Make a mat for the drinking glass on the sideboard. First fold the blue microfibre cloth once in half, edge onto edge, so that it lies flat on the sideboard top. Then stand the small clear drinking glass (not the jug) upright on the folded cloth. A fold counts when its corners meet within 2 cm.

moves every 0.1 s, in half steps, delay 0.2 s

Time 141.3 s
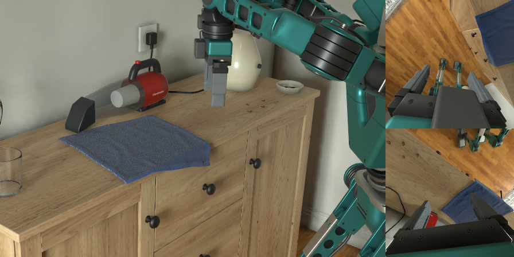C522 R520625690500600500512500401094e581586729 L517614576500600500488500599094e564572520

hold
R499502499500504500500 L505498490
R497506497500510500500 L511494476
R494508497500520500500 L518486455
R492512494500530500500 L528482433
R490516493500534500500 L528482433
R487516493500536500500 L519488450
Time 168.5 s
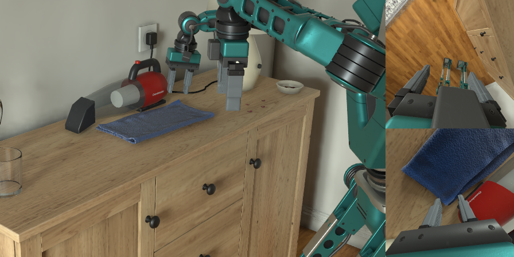C522 R496662724487599501405488471040e576600730 L524610559500600500488500599094e572573506

R501512507507466496500
R503514509507464496500
R503514509507466496500
R501516507507470496500
R503522506504474496500
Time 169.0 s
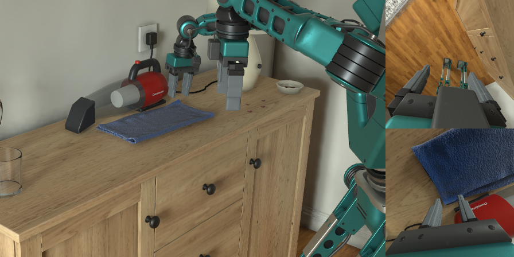C522 R497666726490599505420495440040e575601729 L524610559500600500488500599094e572573506

R501528504503484497500
R499530501
R500524500
R500514500500500500490
R500506497
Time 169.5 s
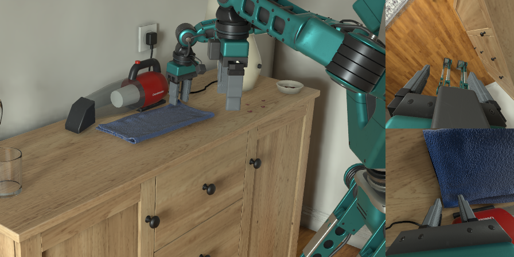C522 R497672727492599507433500426040e573602728 L524610559500600500488500599094e572573506

R499502496500500500490
R496500496500500500490
R496500496500500500490
R497500497500500500490
R497500497500500500491
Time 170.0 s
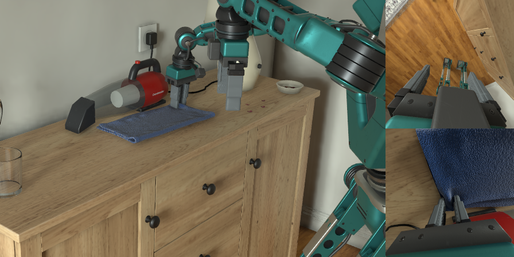C522 R497674726492599507433500426020e573603728 L524610559500600500488500599094e572573506

R496502496500500500495
R496502496500500500495
R496500496
R496500496
R497494497
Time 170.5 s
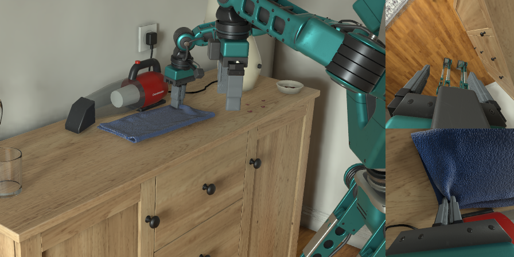C522 R496674725492599507433500426006e572603727 L524610559500600500488500599094e572573506

R499486499
R500480500
R500480500
R499488501
hold
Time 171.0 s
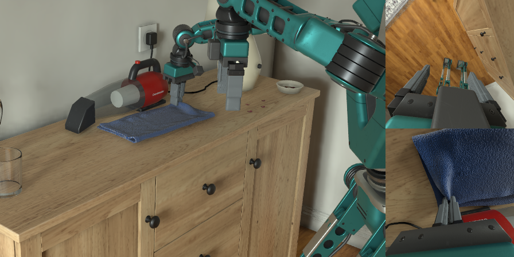C522 R495671725492599507433500425006e572602727 L524610559500600500488500599094e572573506

R500500500
hold
hold
R497502506504500504500
R491504511507500507500
R488508514510502510500
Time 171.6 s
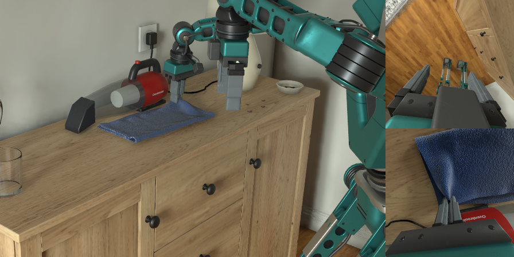C522 R495670725492599507433500426006e572602727 L524610559500600500488500599094e572573506

R488512514510502510500
R491512511508500509500
R496508507504500504518
R497504503
hold
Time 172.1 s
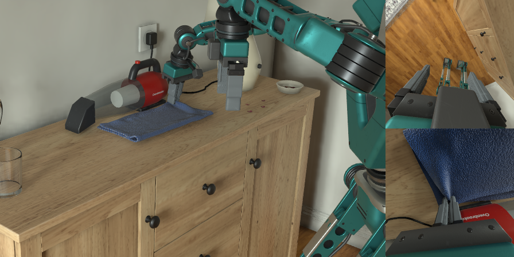C522 R492672728484598515433500426006e573603728 L524610559500600500488500599094e572573506

hold
hold
hold
hold
R501490499
R504478496500500503536
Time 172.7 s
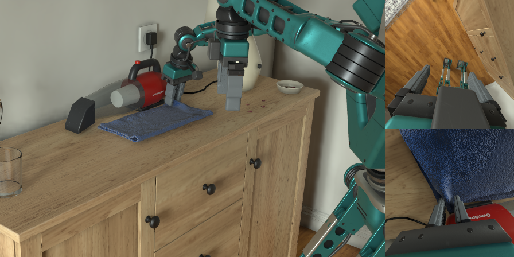C522 R492672728484598515433500426024e572603728 L524610559500600500488500599094e572573506

R509462495500504503500
R512448492499510501500
R516440491496520501500e515480508
R519434491494528503500
R520432492494534505500
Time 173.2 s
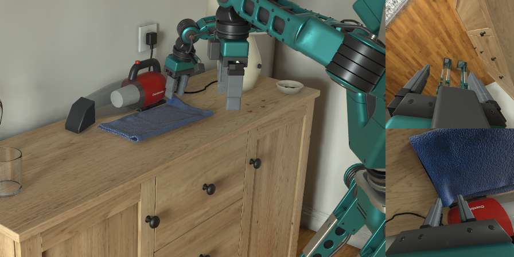C522 R494664727483597515430499429042e575601729 L524610559500600500488500599094e572573506

R519436493494536505500
R516450493496528504500
R511466495497518503500
R504482499497510500500
hold
